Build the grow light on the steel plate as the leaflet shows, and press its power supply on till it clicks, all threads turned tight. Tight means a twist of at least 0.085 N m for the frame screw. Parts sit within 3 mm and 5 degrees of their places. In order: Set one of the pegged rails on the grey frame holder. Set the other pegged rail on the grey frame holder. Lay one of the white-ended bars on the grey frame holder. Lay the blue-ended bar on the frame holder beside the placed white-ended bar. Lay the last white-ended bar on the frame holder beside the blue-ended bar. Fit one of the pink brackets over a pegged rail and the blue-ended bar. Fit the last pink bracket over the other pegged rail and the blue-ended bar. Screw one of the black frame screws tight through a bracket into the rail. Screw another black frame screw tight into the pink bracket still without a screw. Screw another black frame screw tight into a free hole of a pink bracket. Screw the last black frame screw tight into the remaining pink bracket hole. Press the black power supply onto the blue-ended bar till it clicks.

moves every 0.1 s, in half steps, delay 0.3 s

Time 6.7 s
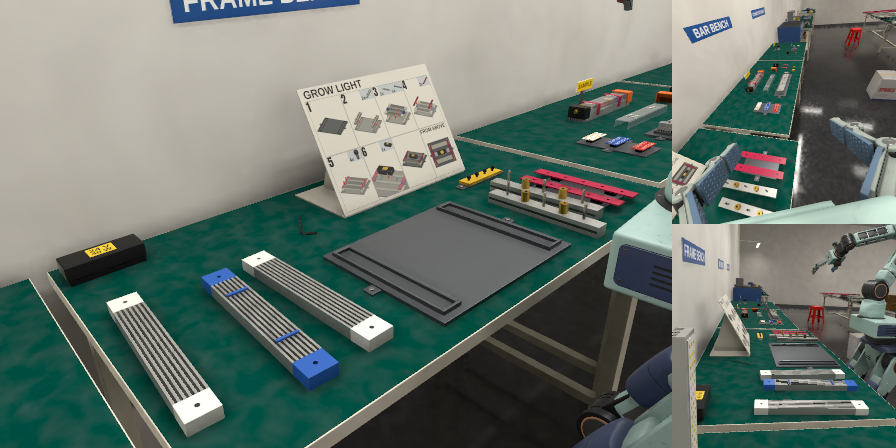C526 R645518500548555568586486451138e659463380

hold
R497506503501506508500
R494514506499514523460
R489528510499528542460
R483538514500540559460
R480542517500548565460
R480542517501552567460
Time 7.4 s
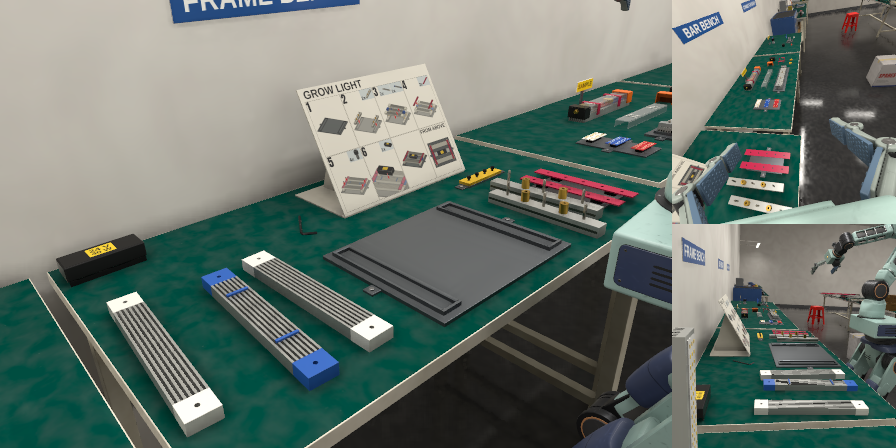C526 R643521501545563563581501441131e656461383

R478542516501556567460
R478542516500558565470
R478542518499560563500
R478542518498562564500
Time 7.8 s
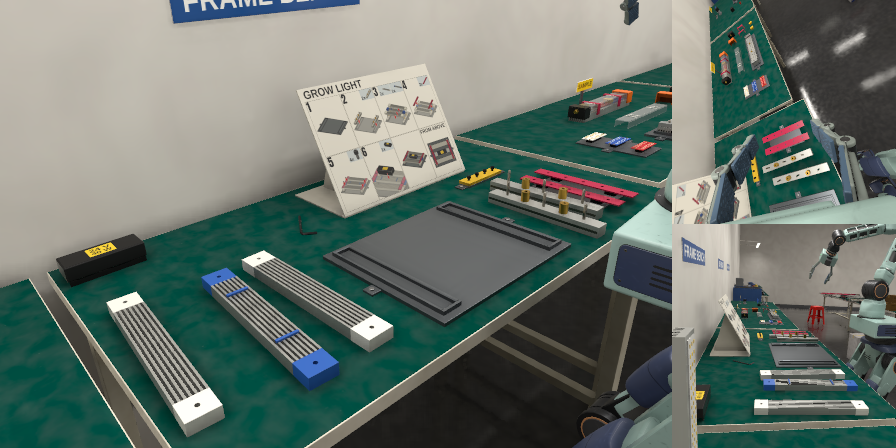C526 R638532505527585546535536413069e650456391

R478542518497564562500
R478542518497568562500
R476542518494570561500
R476542518492570559500
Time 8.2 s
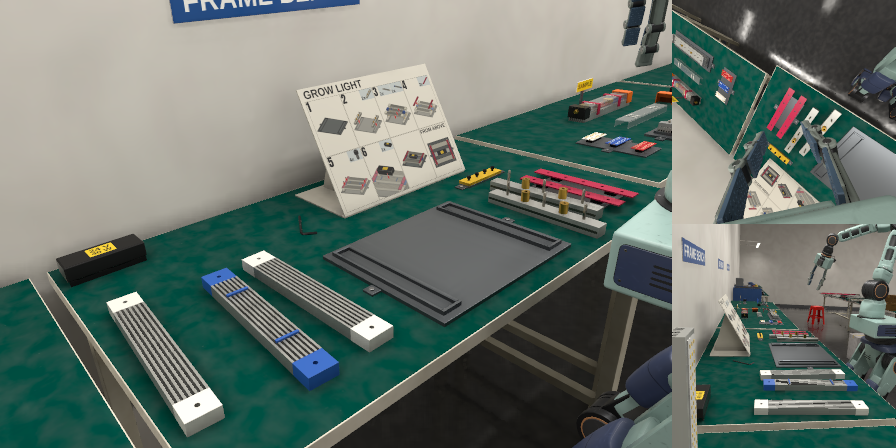C526 R634541509503593536472535411061e644453399

R477544520489574558500e476492543
R477544520487576557500
R476542518484576556500
R476540518483574550500
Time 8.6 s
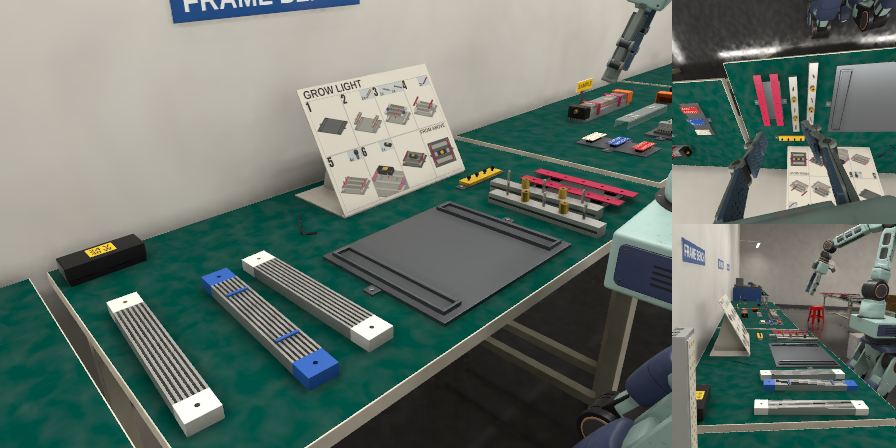C526 R629551513481592534419505441061e638451408

R478540522482574548500e390502582
R477544526478580549500e397514590
R477550526472586551500e421522589
R478550524470588550500e441526578
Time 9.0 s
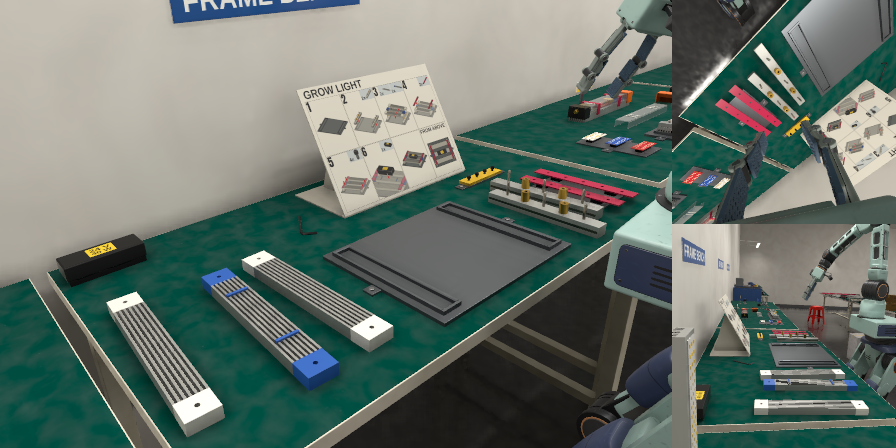C526 R625560517467587537406465496061e621450423

R476550524467588548500
R474550525465586547500
R477552526465586547500
R476554524463588548500
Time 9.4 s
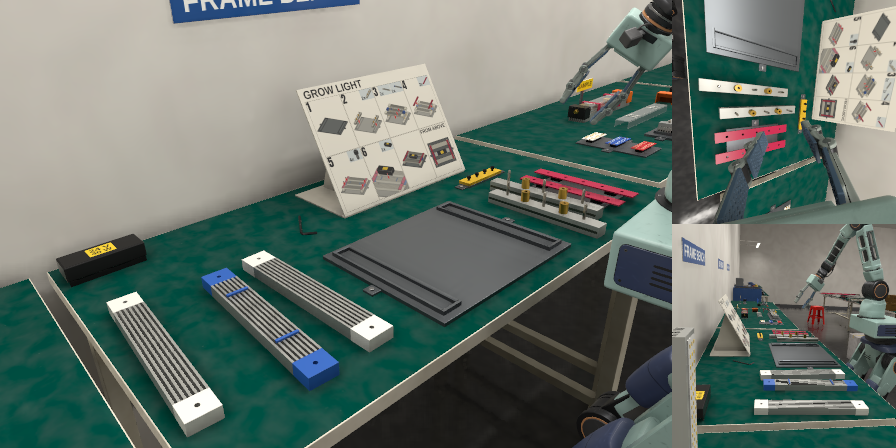C526 R620572523461582541444443561061e606456441

R476558524461588548500
R476562524461588548500e470544558
R478566524460584546500e472546555
R478570522460582545500e477546554
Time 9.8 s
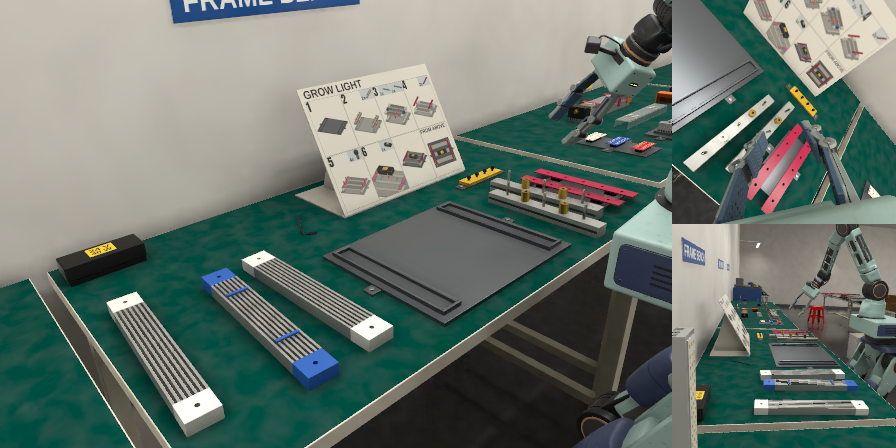C526 R615583527460580544507455589061e599464455

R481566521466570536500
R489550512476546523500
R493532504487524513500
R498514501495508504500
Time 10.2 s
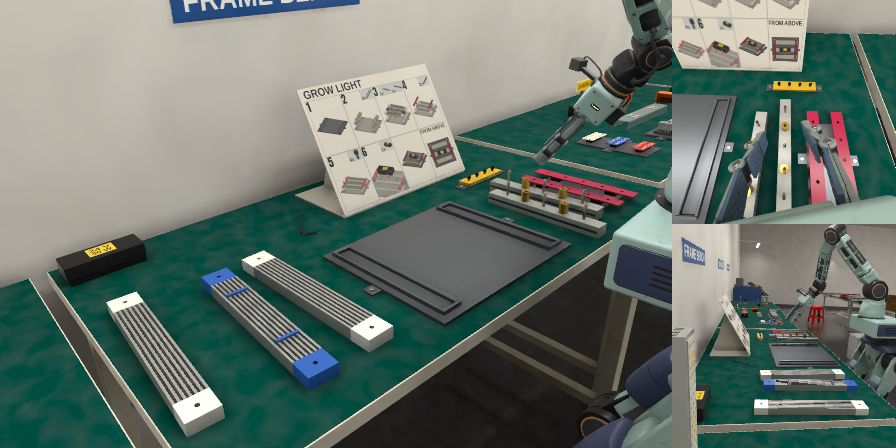C526 R610599533461580544570495571061e594474466

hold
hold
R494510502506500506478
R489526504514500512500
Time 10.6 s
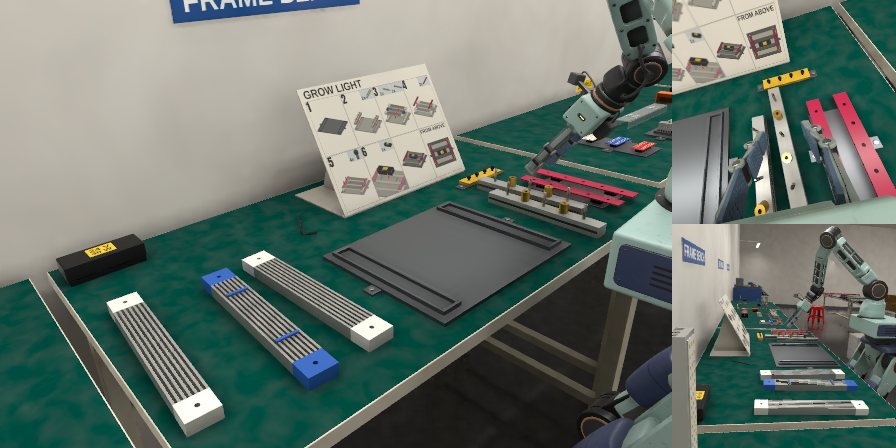C526 R610602533461581544575500566061e593477469

R487540504520500517500
R485548505523500518500
R491546505516500512500
R496540501
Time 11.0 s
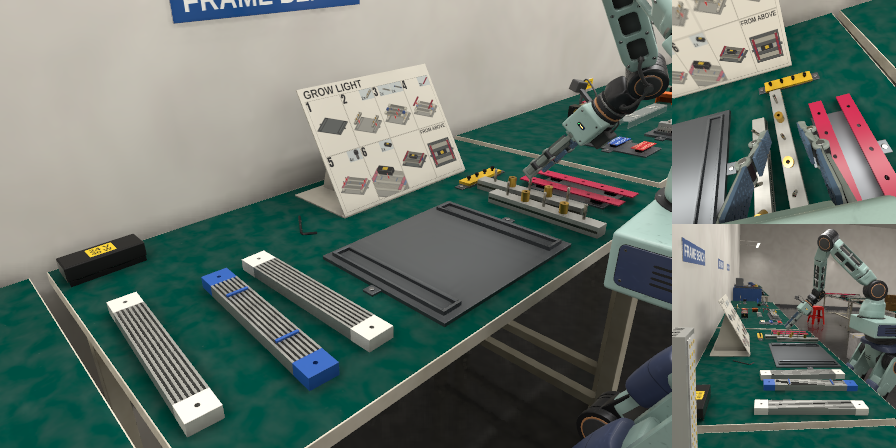C526 R607608534453572552575500567039e595483476

R498530501
R500522500
R502512499
R500504500
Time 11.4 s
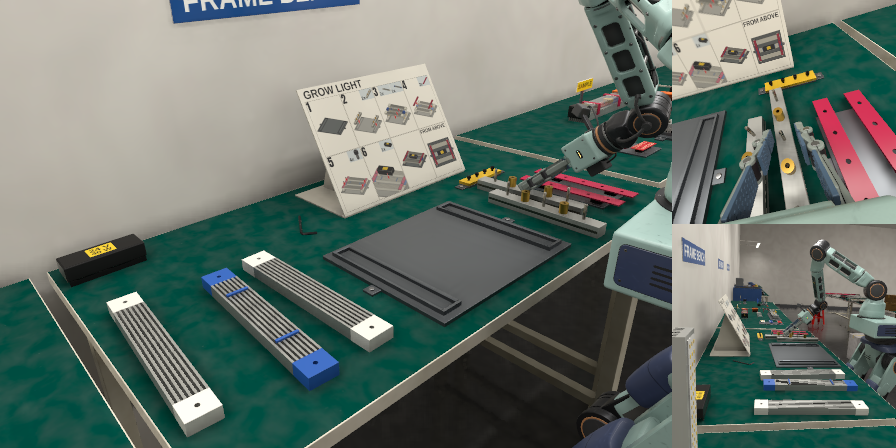C526 R606616534451567555574500567039e596494485

hold
R499500498500500500479
hold
R500500500
hold
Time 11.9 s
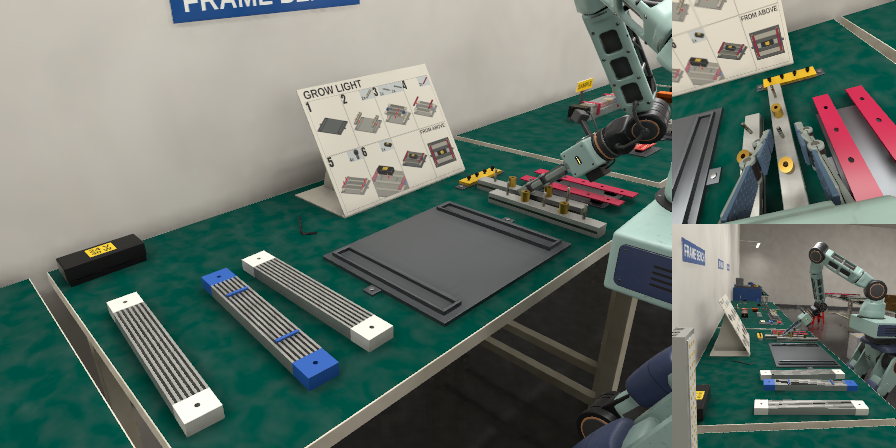C526 R606618534451567555574500567039e596495486

hold
hold
hold
hold
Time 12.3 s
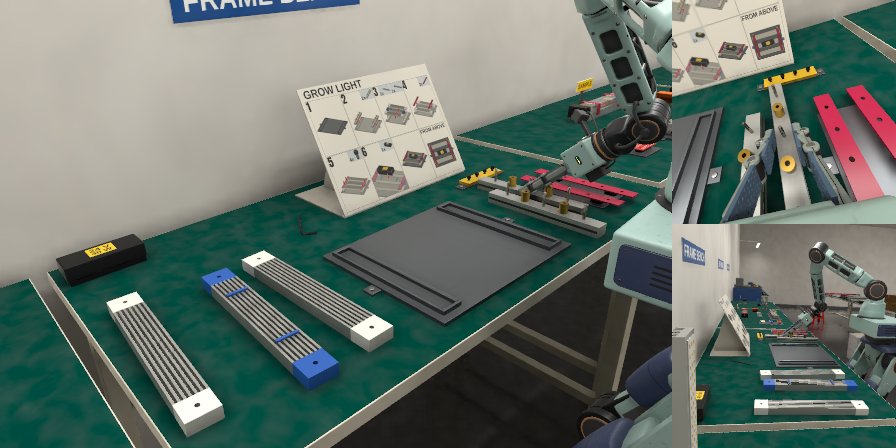C526 R606617534451567555574500567029e596495486

R501460502e495466477
R501418502e496428449
R499396498e501412432
R499406498
R498444501
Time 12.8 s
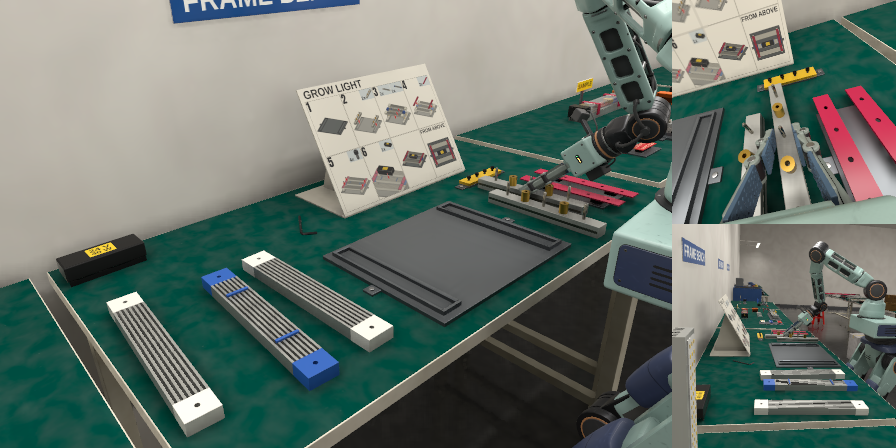C526 R606609534451567555575500567029e596487480

hold
hold
hold
R502498499 B499500500
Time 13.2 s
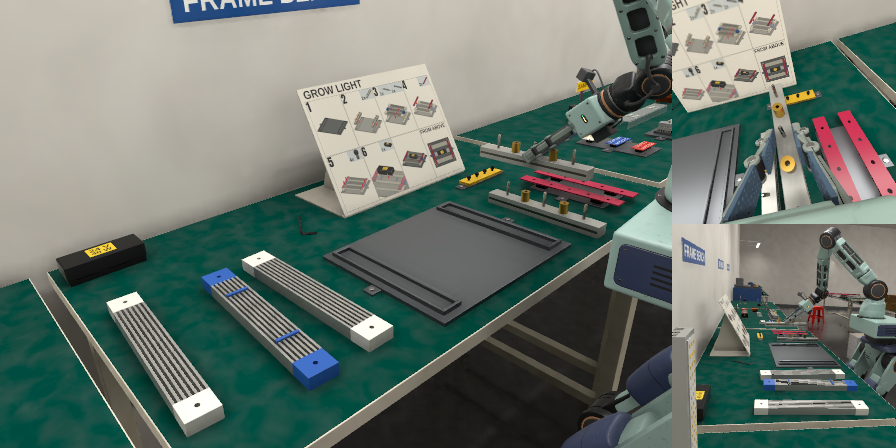C526 R606596534451568555575499567029e597476471

B492504498
B480511494
B467518490
R501496496 B457522488
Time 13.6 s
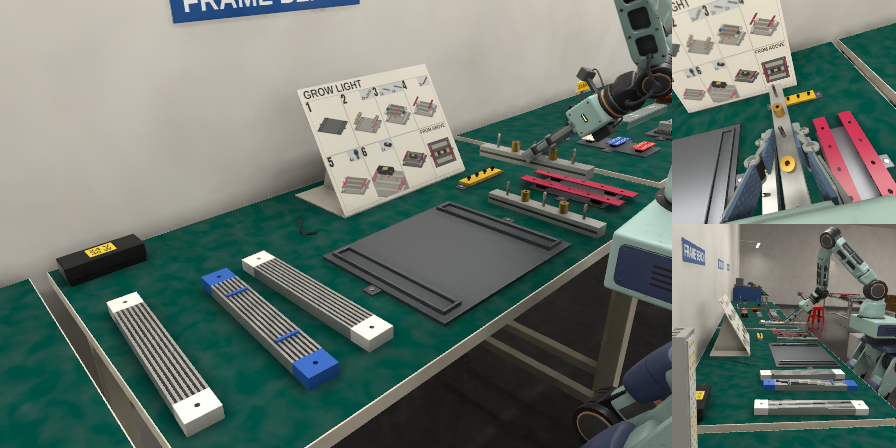C526 R606596534451567555575500567029e598477470

B452525486
B451525486
B457522488
B468516491
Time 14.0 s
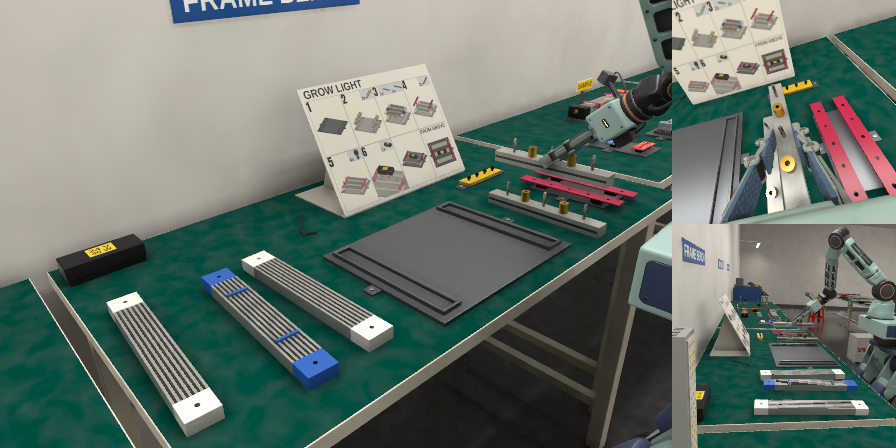C526 R615596518453567557577500564029e605477452

B482510494
hold
hold
hold
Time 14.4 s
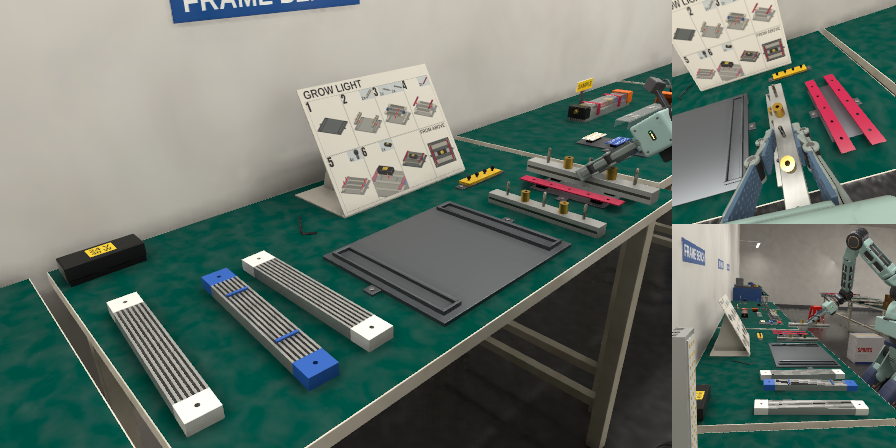C526 R624596499455567559579499562029e611477437

hold
hold
hold
R475492500
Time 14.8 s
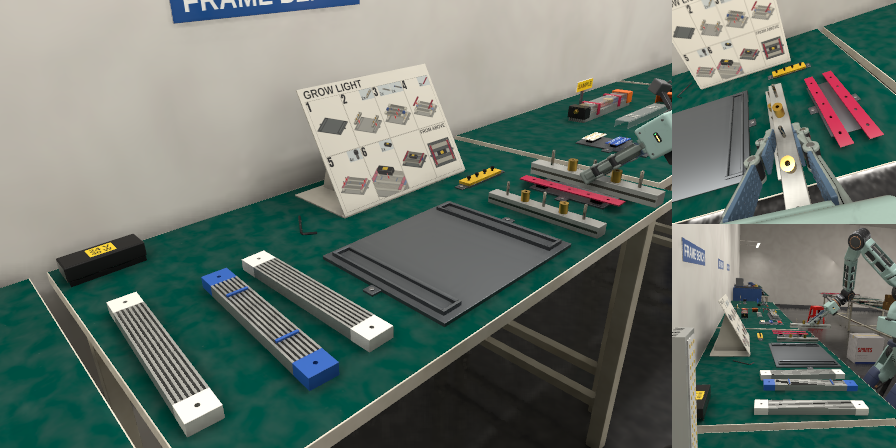C526 R624596500455567559579500561029e611477437

R446486501500498500500
R414488501
R395494500500496500500
R389498500
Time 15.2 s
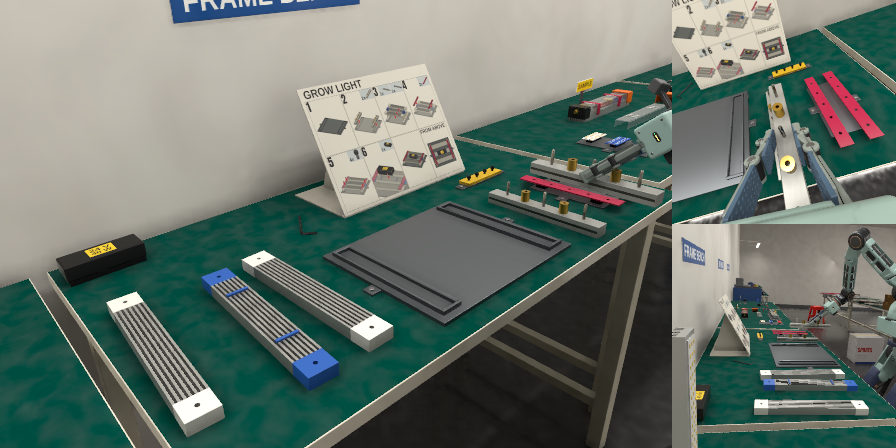C526 R620595500455567559579500561029e609474434

R391502502501496502500
R395516500e446512482
R406534501e440530496
R425558501500498500500e442550517
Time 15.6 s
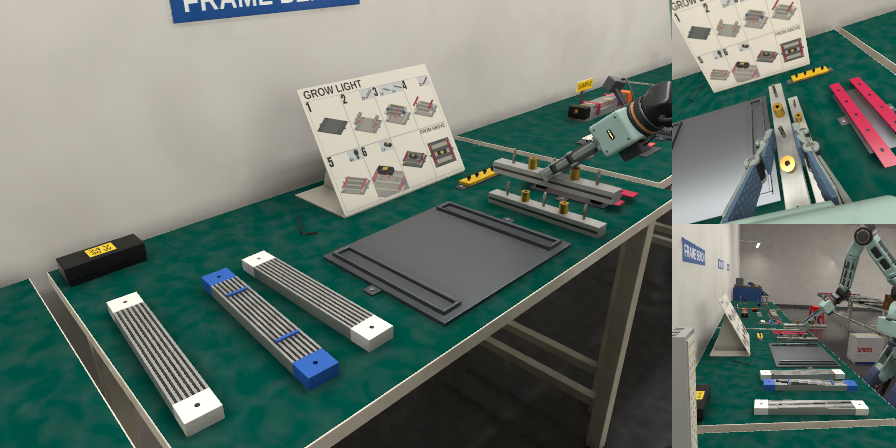C526 R598594500454567558578499563029e599472425

R452572501e449562531
R479560500e466556530
R493540498e481538521
R499518498e493518511
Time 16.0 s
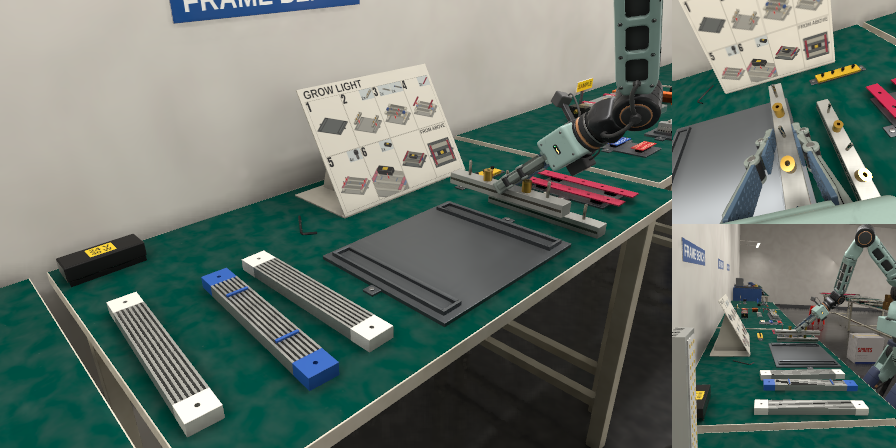C526 R579604500453567557577499564029e586481428

Re499504504
hold
hold
R501500502501498504500
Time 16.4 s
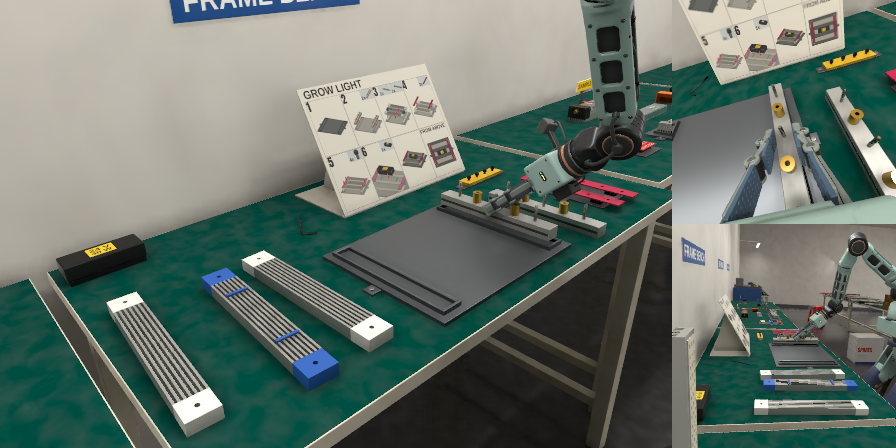C526 R577612500452567557576500564029e584486431

R501502502504498505500
R503508501
R502510499
R501508497
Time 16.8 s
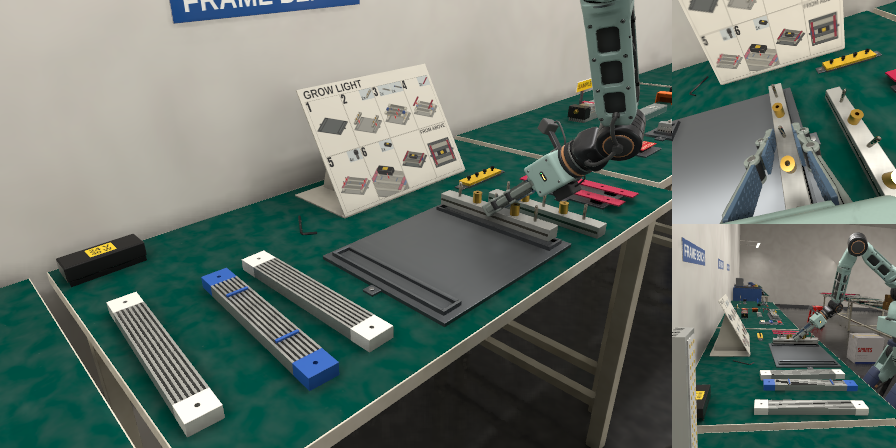C526 R577612500450566557576501565029e584488432

R503504497
R503504497497500499500
R500506500
R498508501497500499500
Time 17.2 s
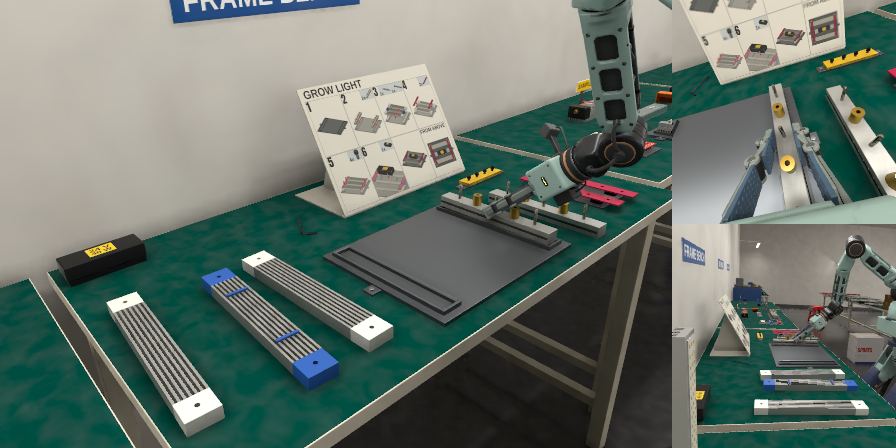C526 R577614500450565557576500565029e583490433

R498508501497500499500
hold
hold
R500506500499500498521
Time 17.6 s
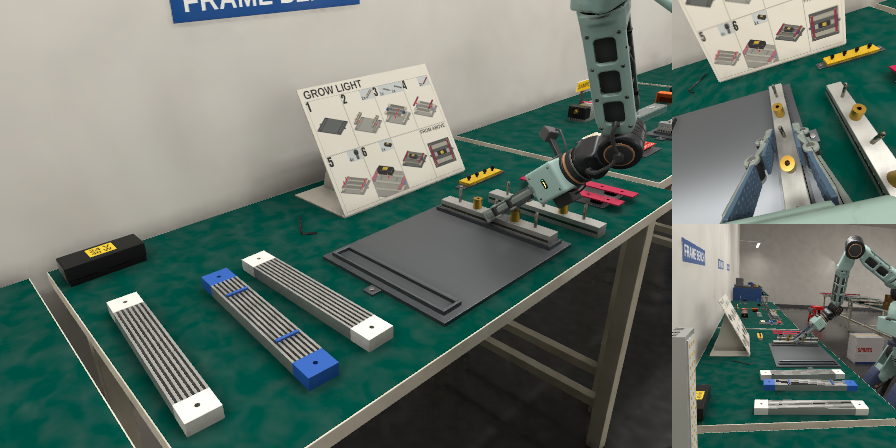C526 R577615500451567556576501565029e583490434

hold
hold
hold
R500496500
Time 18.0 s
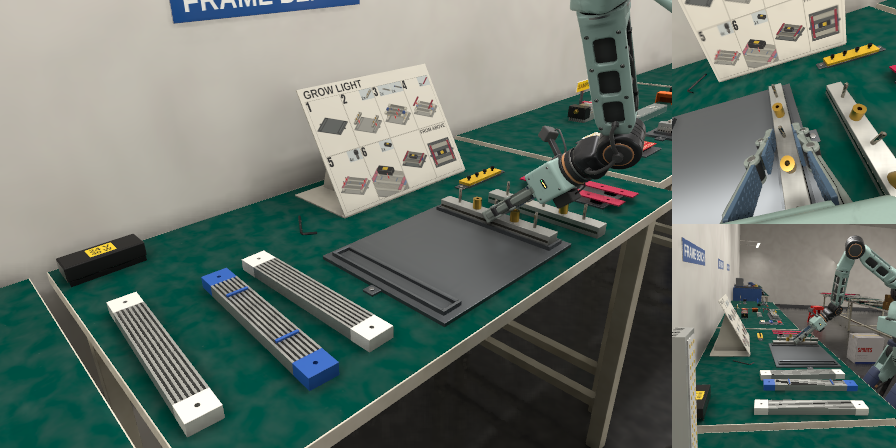C526 R577616500452567556576500565035e583491434

R500480500
R500460500
R500440500
R508428504498500501518e531438459
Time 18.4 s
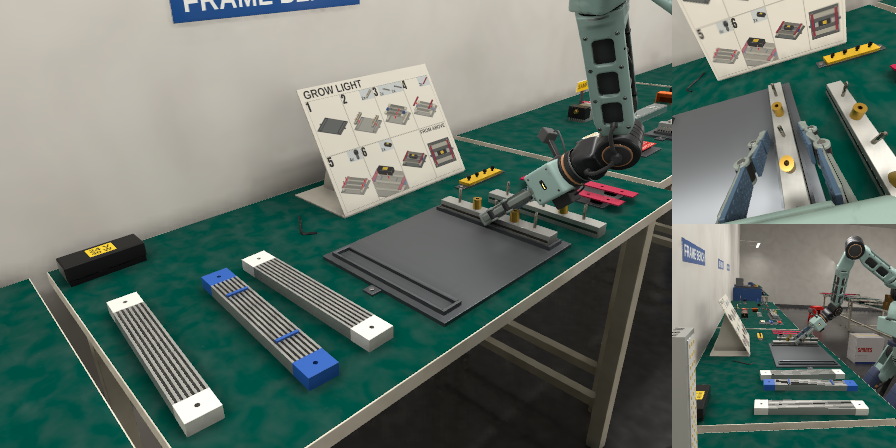C526 R577614500452567556576500565051e584489433

R537434515500500500500
R566452527
R585476535501502502500
R588496537503504503500
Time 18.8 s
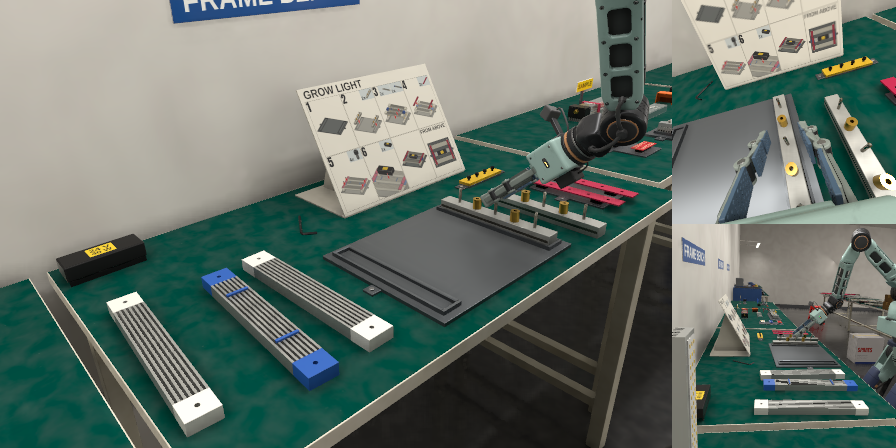C526 R579602501452567556576501565057e590477426

R581514535
R568526528503502501500
R544530519
R522526510
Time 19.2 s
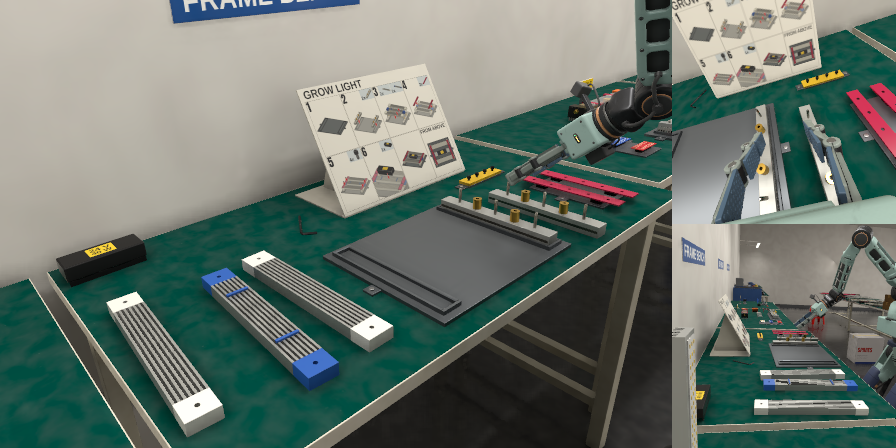C526 R597598508452566558577500564069e599479434

R507514502
hold
hold
hold
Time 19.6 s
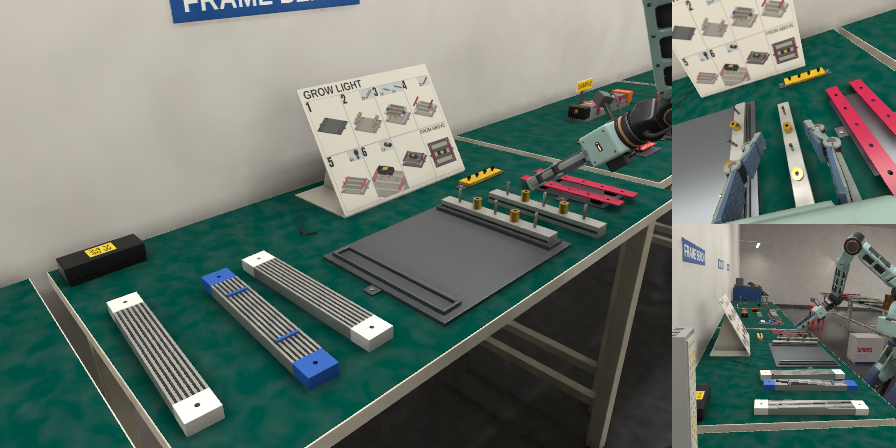C526 R605604512452565558577500563069e602484441

hold
hold
R504526499
R506550498e489546531
R504552501502502499500
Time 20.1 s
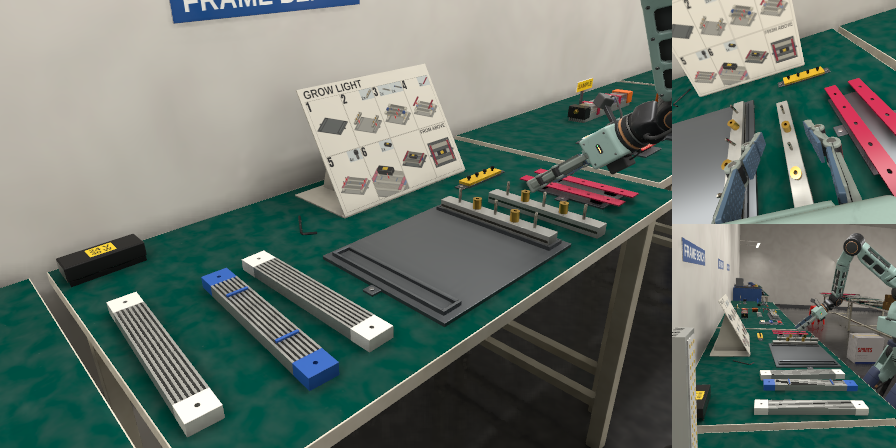C526 R605604512452565559578500563068e602484440

R502540499
R502532499500500500500
R502530499
R500520500
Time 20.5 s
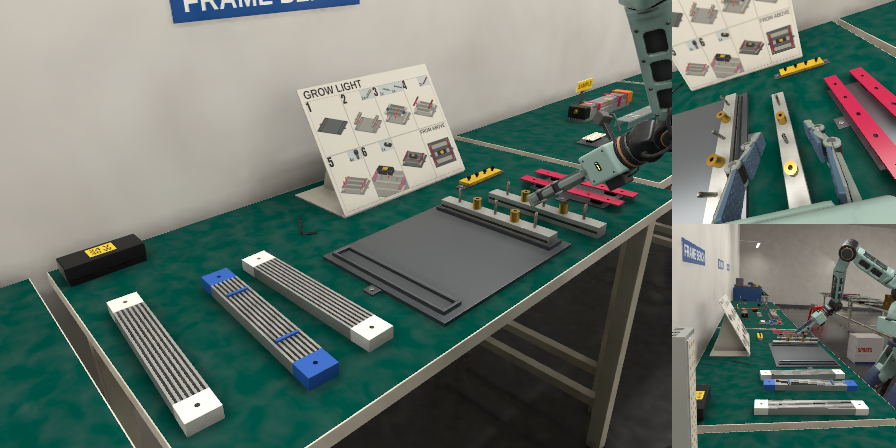C526 R606614511453565559578500563069e600493446

R500506500
hold
R500498500500500500460
R500500500500500500460
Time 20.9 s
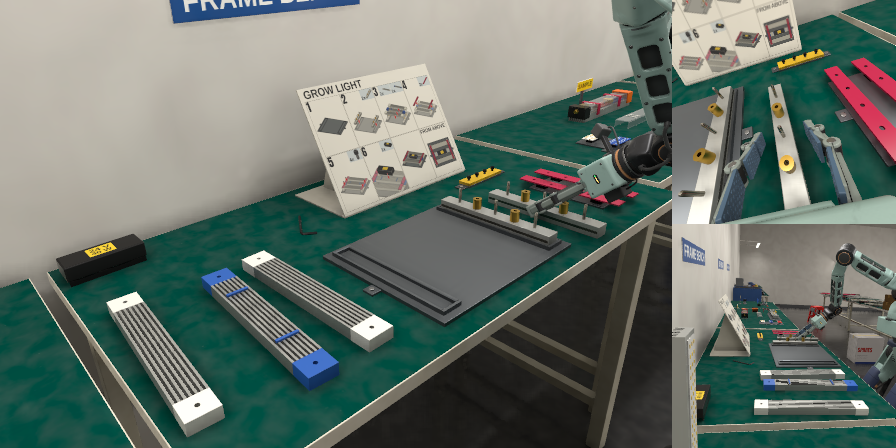C526 R606618512452565559578500563069e600497449

R500500500500500500460
R500500500500500500463
hold
hold
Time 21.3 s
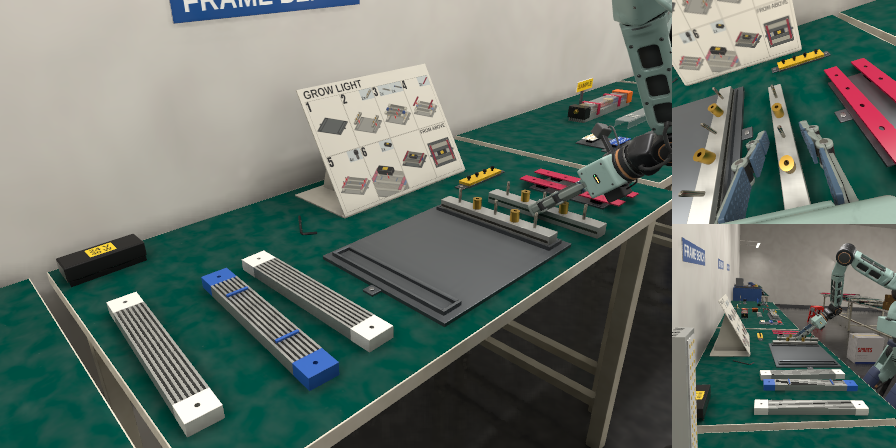C526 R606618512452565559578500563035e600497449

hold
hold
hold
hold
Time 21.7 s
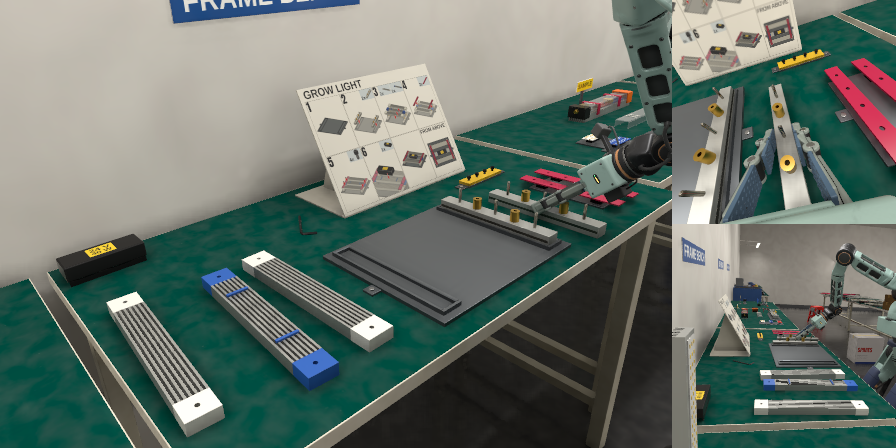C526 R606618512452565559578500563029e600497449

R500480500
R500456500
R497430499
R492416494e502428447
R470418478
R443432462
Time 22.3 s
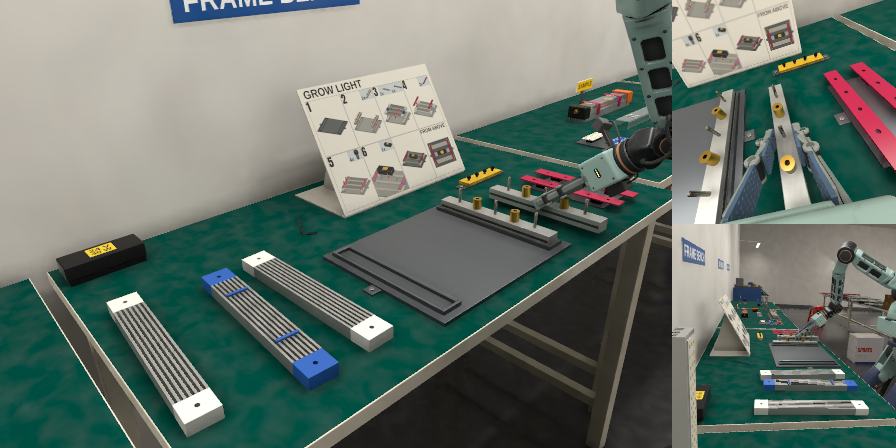C526 R606609512453565559578500563029e601489444

R425456449
R416480443500498500500
R411494440
R411498440e461486445
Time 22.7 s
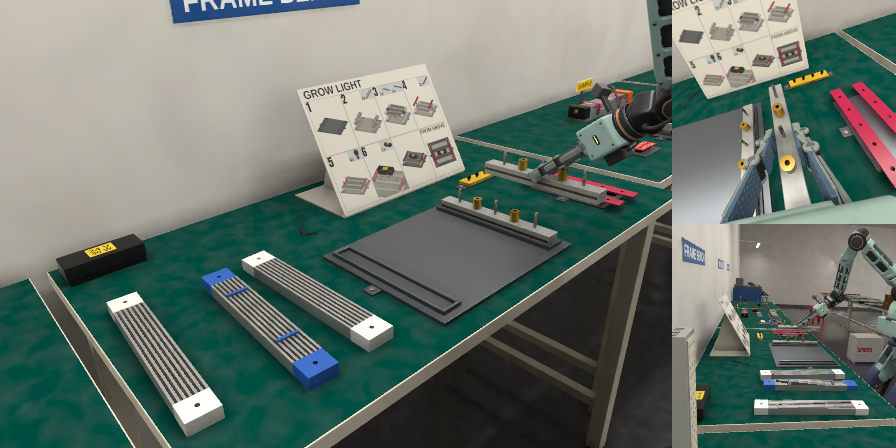C526 R598595506453565559578499562029e598474428

R413500440
R411500440
R411500440498496501500
R412498442
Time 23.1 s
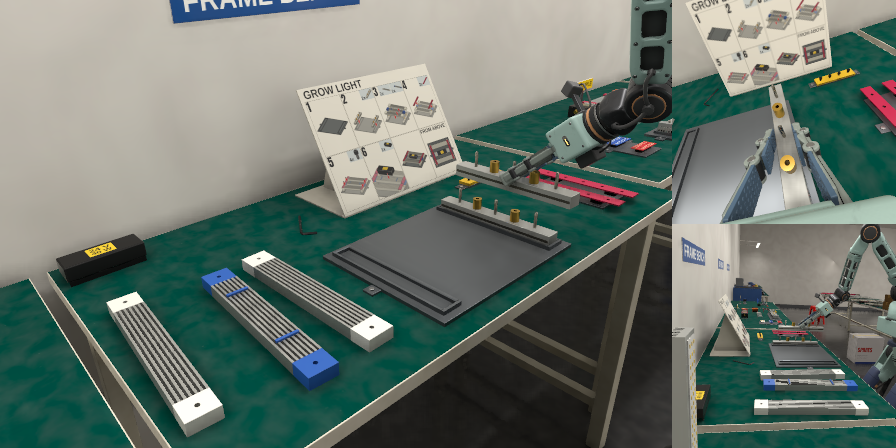C526 R579594492453565559578499563029e591470415

R422498447501498502500
R431500451e465502444
R437502453e444516424
R435500456500498500500e426530396
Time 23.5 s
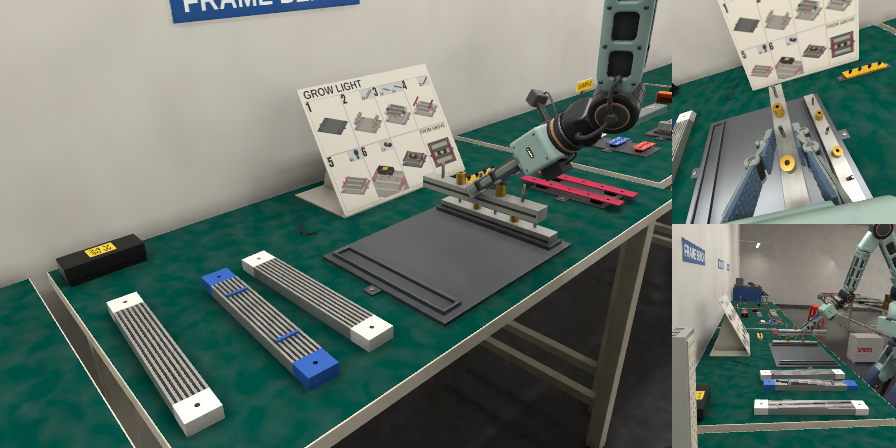C526 R559594479452566558577500564029e584468403

R435500454e428540382
R429500449e438548373
R419500444e451552367
R416512443e455568374
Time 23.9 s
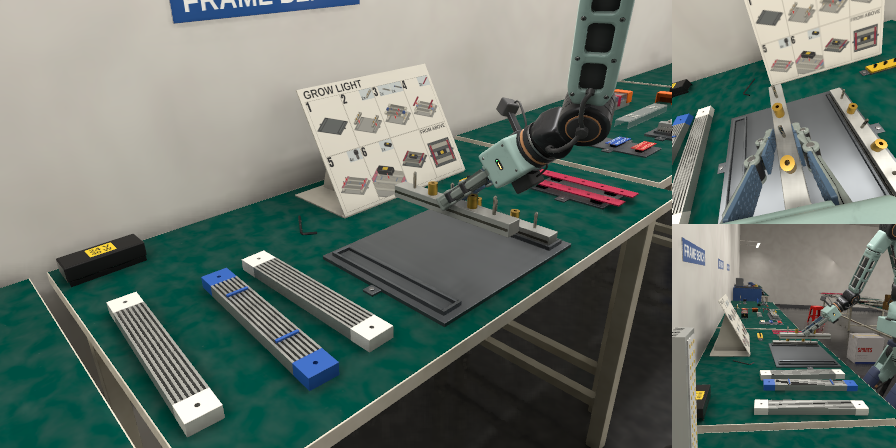C526 R543595468451566558576500564029e571473382

R421534446500498500500e454590383
R440556458e452608404
R459568471e455620420
R478562484e466606446
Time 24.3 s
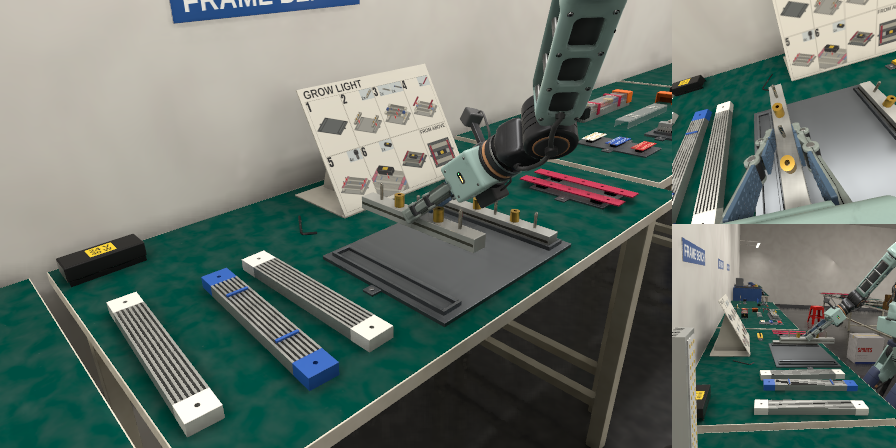C526 R526598456451565558576500565029e561488355

R493546492e479578467
R501524497e491542484
hold
R500500500
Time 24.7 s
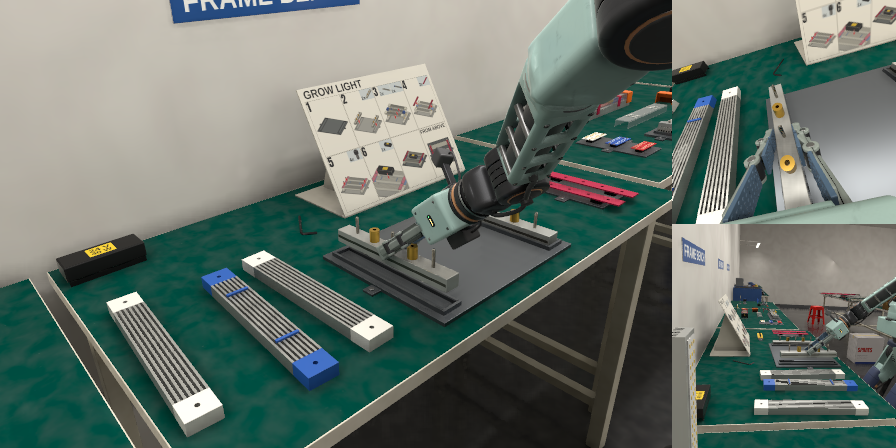C526 R519611451451565558576500565029e554511342

hold
hold
R500500500503502501500e501524483
R499500498505502503500e504562453
